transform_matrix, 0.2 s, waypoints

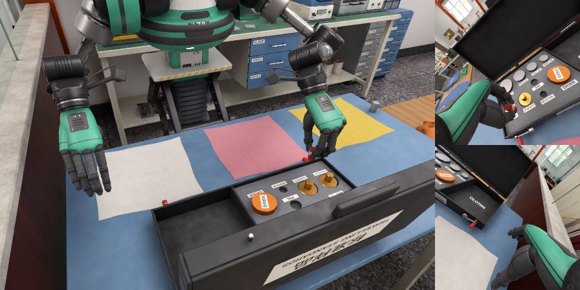R 409 -347 128, 0 1 -100, 100 0 0, 96, tips 15 -12 123, 21 106 124, 4 106 125, -13 107 122, -28 104 102. L 534 132 122, 1 0 -100, -100 -2 -1, 10, tips 15 -33 125, 24 -58 126, 6 -58 125, -10 -43 56, -22 -42 51. Base. Camera 925 -301 546, -72 33 -61, 41 91 1
right matrix: 0.000 1.000 -0.001 0.409 1.000 0.000 0.007 -0.347 0.007 -0.001 -1.000 0.128; gripper: 0.096; thumb: 0.015 -0.012 0.123; index: 0.021 0.106 0.124; middle: 0.004 0.106 0.125; ring: -0.013 0.107 0.122; little: -0.028 0.104 0.102
left matrix: 0.017 -1.000 0.007 0.534 -1.000 -0.017 0.003 0.132 -0.003 -0.007 -1.000 0.122; gripper: 0.010; thumb: 0.015 -0.033 0.125; index: 0.024 -0.058 0.126; middle: 0.006 -0.058 0.125; ring: -0.010 -0.043 0.056; little: -0.022 -0.042 0.051
base: 0.000 0.000 0.000

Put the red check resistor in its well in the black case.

right matrix: 0.000 1.000 -0.001 0.409 1.000 0.000 0.008 -0.347 0.008 -0.001 -1.000 0.129
left matrix: 0.005 -1.000 0.010 0.541 -1.000 -0.005 0.000 0.088 0.000 -0.010 -1.000 0.115; gripper: 0.000; thumb: 0.017 -0.045 0.121; index: 0.023 -0.051 0.123; middle: 0.006 -0.053 0.123; little: -0.021 -0.042 0.051
